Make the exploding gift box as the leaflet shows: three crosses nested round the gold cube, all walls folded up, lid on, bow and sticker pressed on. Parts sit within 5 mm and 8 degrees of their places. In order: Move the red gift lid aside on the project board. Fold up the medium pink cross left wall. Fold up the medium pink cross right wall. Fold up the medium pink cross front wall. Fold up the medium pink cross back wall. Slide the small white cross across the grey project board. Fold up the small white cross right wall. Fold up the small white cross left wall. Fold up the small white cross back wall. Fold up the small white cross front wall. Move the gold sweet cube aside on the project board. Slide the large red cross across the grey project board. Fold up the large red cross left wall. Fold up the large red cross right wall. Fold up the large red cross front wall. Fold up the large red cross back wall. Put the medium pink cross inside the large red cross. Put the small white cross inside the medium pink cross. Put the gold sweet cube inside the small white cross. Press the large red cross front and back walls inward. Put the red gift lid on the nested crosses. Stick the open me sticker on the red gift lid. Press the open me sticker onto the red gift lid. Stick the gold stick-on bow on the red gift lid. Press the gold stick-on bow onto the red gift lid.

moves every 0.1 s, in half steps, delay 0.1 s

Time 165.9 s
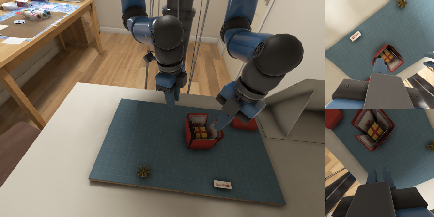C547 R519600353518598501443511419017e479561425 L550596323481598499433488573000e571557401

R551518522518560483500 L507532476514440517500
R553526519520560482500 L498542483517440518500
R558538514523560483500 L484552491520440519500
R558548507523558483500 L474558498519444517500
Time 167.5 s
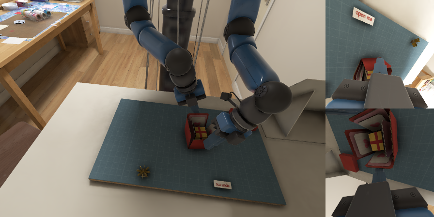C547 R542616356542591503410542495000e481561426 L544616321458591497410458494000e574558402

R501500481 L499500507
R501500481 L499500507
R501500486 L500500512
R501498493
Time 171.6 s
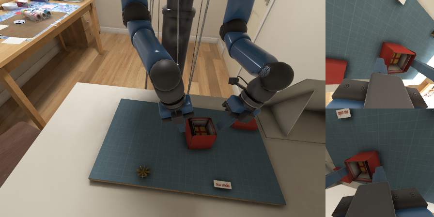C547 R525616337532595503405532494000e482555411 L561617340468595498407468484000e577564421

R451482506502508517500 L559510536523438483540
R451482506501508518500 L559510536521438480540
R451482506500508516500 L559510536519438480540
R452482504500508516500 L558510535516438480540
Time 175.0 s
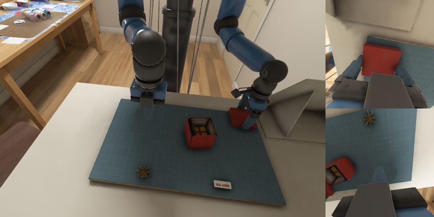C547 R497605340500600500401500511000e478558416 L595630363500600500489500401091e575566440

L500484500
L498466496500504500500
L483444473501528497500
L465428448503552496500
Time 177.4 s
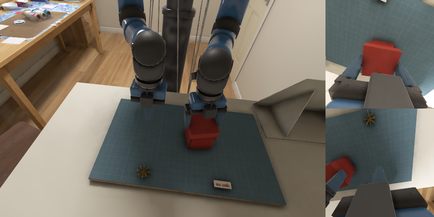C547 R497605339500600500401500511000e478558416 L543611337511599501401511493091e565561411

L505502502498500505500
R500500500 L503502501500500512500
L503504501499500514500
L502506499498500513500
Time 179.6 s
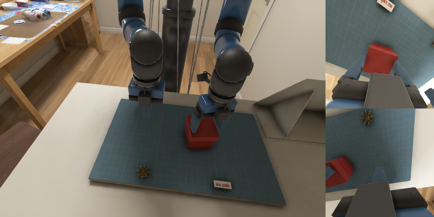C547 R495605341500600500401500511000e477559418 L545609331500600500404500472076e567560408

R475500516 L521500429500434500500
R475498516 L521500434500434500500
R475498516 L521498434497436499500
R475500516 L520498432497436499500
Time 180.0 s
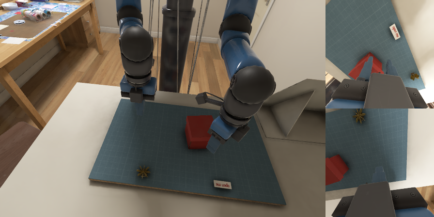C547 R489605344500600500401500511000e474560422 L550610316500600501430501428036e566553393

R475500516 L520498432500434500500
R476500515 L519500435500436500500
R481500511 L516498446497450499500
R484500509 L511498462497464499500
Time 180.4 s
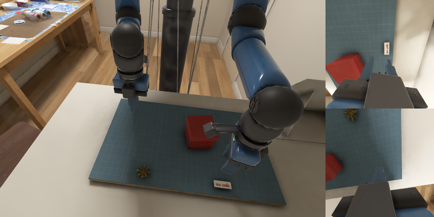C547 R484605348500600500401500511000e473562425 L555610301500600501473501404036e567542379

L506498481498480501500
hold
hold
hold
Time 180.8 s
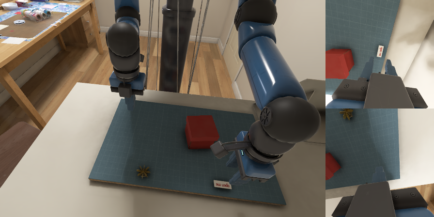C547 R482605349500600500401500511000e472562427 L556609295500600500490500400036e567537374

R500500500 L500502500
R500510500e500510500 L500510500e499510498
R500526500e500528500 L500524500e499526498
R500540500e501540502 L500540500e499538498
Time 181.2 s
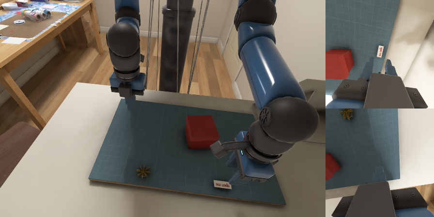C547 R482606349500600500401500511000e472563427 L556610295500600500490500401036e567538374

R500548500e501542502 L500548500e499538498
R500546500e501540502 L500546500e499536498
R500540500e501538502 L500540500e499536498
R501530502e500538500 L500530500e500538500
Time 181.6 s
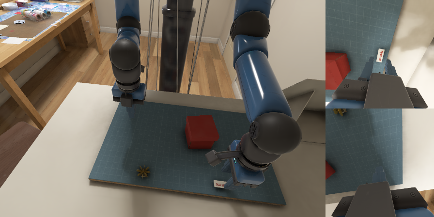C547 R482616349500600500401500511000e472571427 L556621296500600500490500401036e567547373

R501514502e501528497 Le499532503
hold
hold
hold
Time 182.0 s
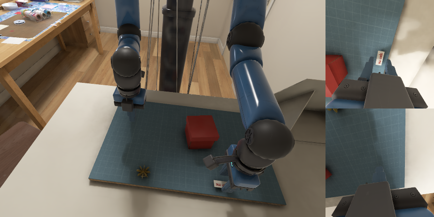C547 R482620349500600500401500511000e472577426 L556624295500600500490500401036e567553374

hold
L500502500
L500506500
L500518500501502497500
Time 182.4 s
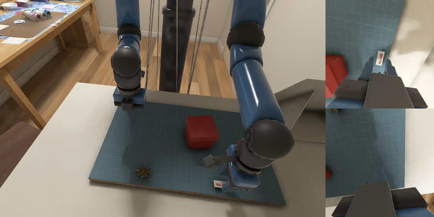C547 R482620349500600500401500511000e472577427 L556625295500600500490500401036e567552374

L498530501
L498526501500500500500
L501514502
L502504499
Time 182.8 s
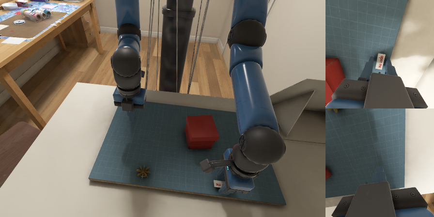C547 R482620349500600500401500511000e472577427 L556630295500600501489501401036e566551372

L500502500
hold
L500500500500500500481
L500498500
hold
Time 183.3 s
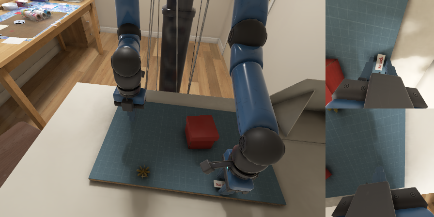C547 R482620349500600500401500511000e472577427 L556630295500600501489501401036e566550371

hold
hold
hold
hold
hold
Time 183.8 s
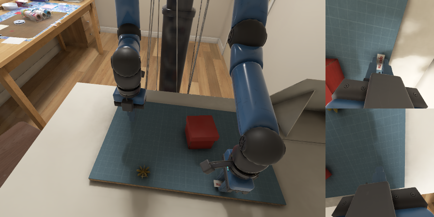C547 R482620349500600500401500511000e472577427 L556630295500600500489500401020e566550372

L500484500
L500472500
L501480502
hold
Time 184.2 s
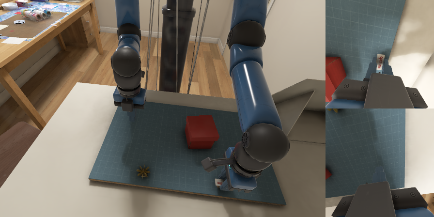C547 R482620349500600500401500511000e472577427 L556627295500600500489500401020e567551373

L500498500
hold
hold
hold
R498494501 L499494503
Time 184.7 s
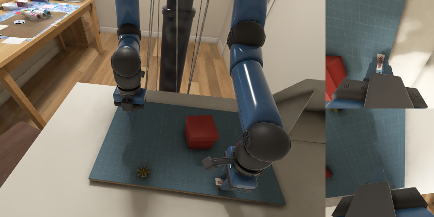C547 R482620349500600500401500511000e472577427 L556626295500600500489501401020e567552373

R498480501e500482500 L499482503e501486502
R500466500e500464500 L500466500e500464500
R500458500e500456500 L499456498e499456498
R501462502e501460502 L501462502e500460500
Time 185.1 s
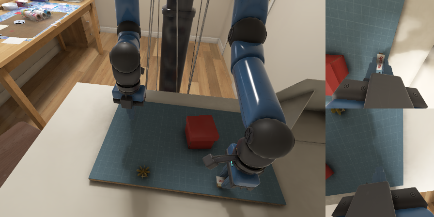C547 R482616349500600500401500511000e472573426 L556622295500600500489500401020e567548373

R501474502e501470502 L501474502e500470500
R500490500
hold
hold
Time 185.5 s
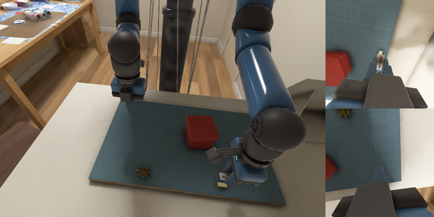C547 R482610349500600500401500511000e472567427 L556616296500600500489500401020e567542373

hold
hold
R501500502 L495486528498526501500
L492476557498554501500
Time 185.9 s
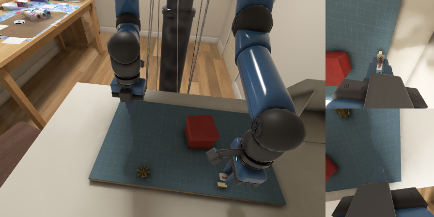C547 R482610349500600500401500511000e472567426 L556617295500600500489501401020e567542373

R502502504 L491472571500564500500
L489468572500566500500
R501504502 L489468572503566501500
R500504500 L491470571503566501500
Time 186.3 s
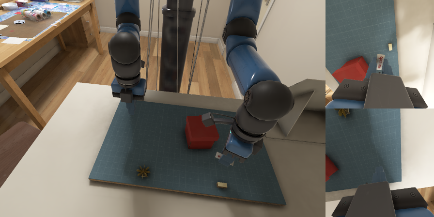C547 R482611349500600500401500511000e472567427 L554610309500600499447499415020e567555389

R500504500 L491474571502566499500
R498504501 L489482572502566499500
R498504501498500501500 L489494572502568499500
L490504569502566499500
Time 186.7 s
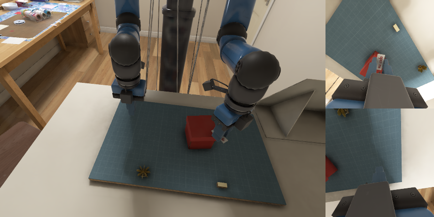C547 R482612349500600500401500511000e472567427 L552605325500600499413500451020e568562402

R501502502 L492512557500552500500
L495516541501538502500
L496510523503522501500
L498504505
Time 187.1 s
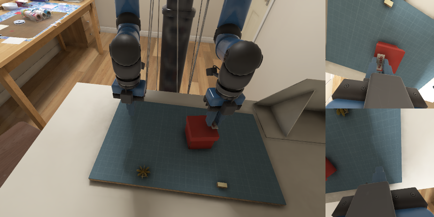C547 R482613349500600500401500511000e472567428 L550607337500600500400500490020e569567413

L500502500500500500500
L500500500
R500500500
hold
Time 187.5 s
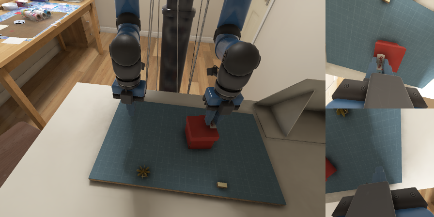C547 R482613349500600500401500511000e472567428 L550607338500600500400500493020e569567413

L500504500
L500516500
L500524500
L500518500
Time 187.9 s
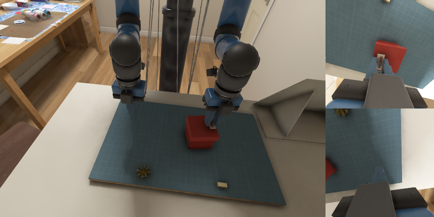C547 R482613349500600500401500511000e472567428 L550609338500600500400500493020e569567414

L500510500500500500510
L501504502
hold
hold
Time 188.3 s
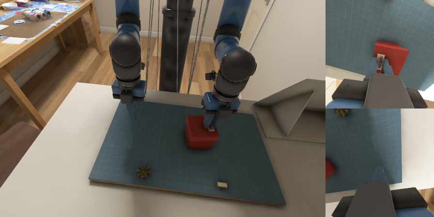C547 R482613349500600500401500511000e472567428 L550612338500600501400500493020e569567414

hold
hold
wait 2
L500492500
L500486500
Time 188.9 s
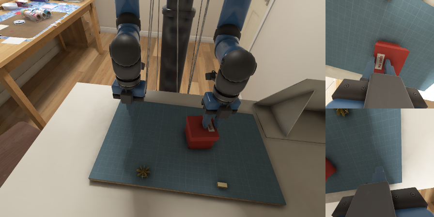C547 R482613349500600500401500511000e472567428 L550612338500600500400500493030e569567414

L500486500
L500490500
hold
hold
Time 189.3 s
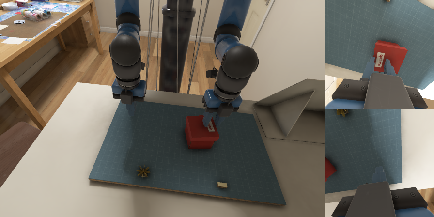C547 R482613349500600500401500511000e472567428 L550609338500600500400500493030e569567414

L500500500500500500470
hold
hold
hold
hold
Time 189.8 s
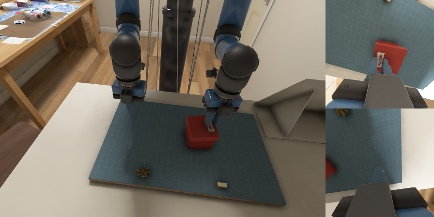C547 R482613349500600500401500511000e472567428 L550609338500600500400500493010e569567413

hold
hold
L501508502
L501516502
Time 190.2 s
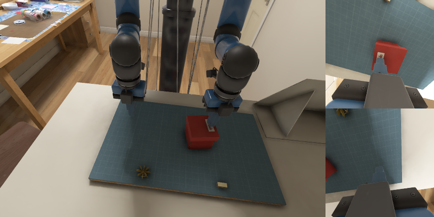C547 R482613349500600500401500511000e472567428 L550609338500600500400500493000e569567413

L500516500
L500510500
L500506500
hold
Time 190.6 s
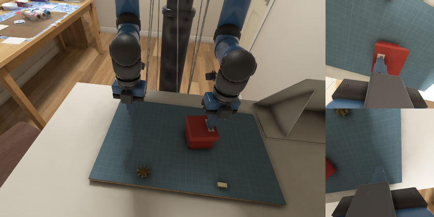C547 R482613349500600500401500511000e472567428 L550612338500600500400500493000e569567414

hold
hold
L500484500
R502498492500500500540 L507464496500502500500
R513494449500500500540 L538468477500506500500
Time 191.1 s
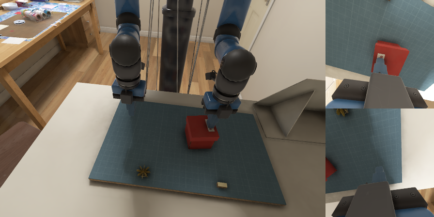C547 R482613349500600500401500511000e472567428 L550611338500600500400500493000e569567414

R528488405500500500540 L571486459500510500500
R535486385501500502540 L588496448500512500500
R535486381500500500540 L588498445500512500500
R533484386500500500540 L585496447500512500500
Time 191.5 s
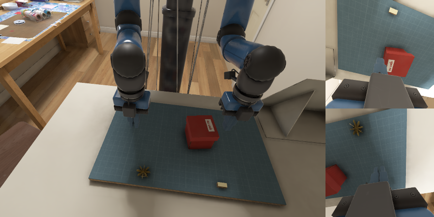C547 R487611332499600500401499511013e475561410 L563606331499600500400499500000e572565408

R531484394500500500534 L579494452499512498500
R524486411 L567492464499510498500
R518490433497500499500 L551494472499508498500
R511494462 L530496484
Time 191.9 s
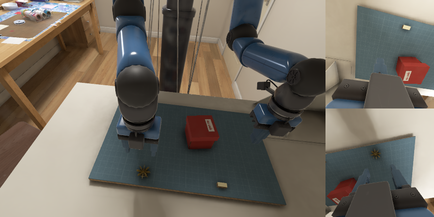C547 R494608309499600501401499511062e480543387 L580606320499600500400499509000e577561398

R504496486
L500500500500500500500
hold
L499498503
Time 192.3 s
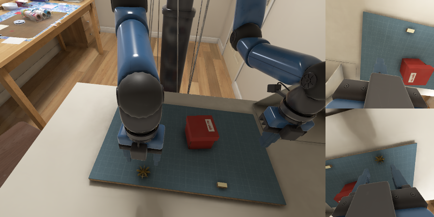C547 R495607304500600500401500511062e482536381 L584605318500600500401500510000e579560396

hold
R500504500 L500502500
R500514500e500514500 L500514500e500514500
R500530500e500534500 L500530500e500532500
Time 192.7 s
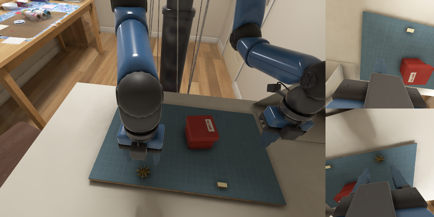C547 R495608304500600500401500511062e481536382 L584605318500600500401500510000e579560396

R500542500e500544500 L500544500e500544500
R500548500e500544500 L500548500e500544500
R500546500e500542500 L500546500e500542500
R500538500e500542500 L500538500e500540500
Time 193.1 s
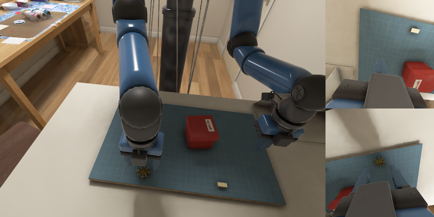C547 R495617304500600500401500511062e481545381 L584614318500600500401500510000e579569396

R500522500e499534503 L500522500e500532500
hold
hold
hold
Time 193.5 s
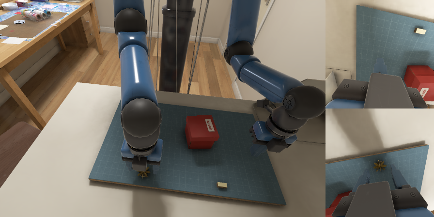C547 R495622304500600500401500511062e481552382 L584620318500600500401500510000e579575396

hold
hold
R501502497
R501506497
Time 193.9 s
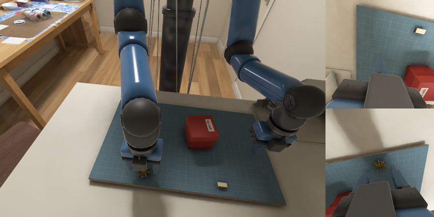C547 R495622304500600500401500511062e481551382 L584620318500600500401500510000e579575396

R501516497
R500528500
R500530500
R500524500499498498500
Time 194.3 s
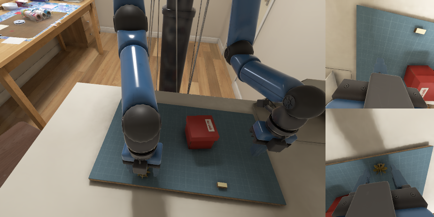C547 R495627303500600500401500511062e482549380 L584620318500600500401500510000e579575396

R500512500
R499504503500500500500
hold
R500498500500500500468
hold
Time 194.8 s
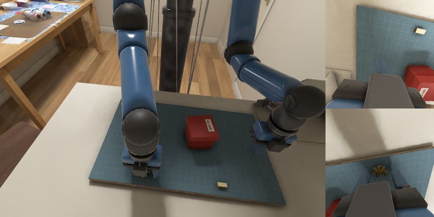C547 R495629303500600500401500510062e482548379 L584620318500600500401500510000e579575396

R500500500
hold
hold
hold
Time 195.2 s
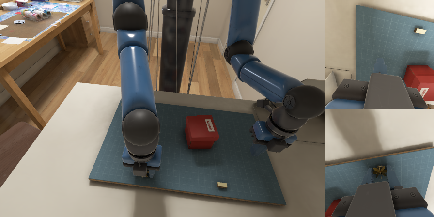C547 R495629303500600500401500510037e482547379 L584620318500600500401500510000e579575396

hold
R501500502500500500492
hold
hold
R500498500
